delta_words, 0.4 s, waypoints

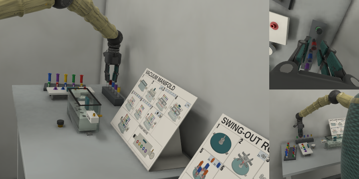R -85 467 1784, -1 100 0, 93 1 37, 30. Camera 576, 3 28 96, 99 -10 0

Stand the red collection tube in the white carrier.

R down 3 tipaway 0
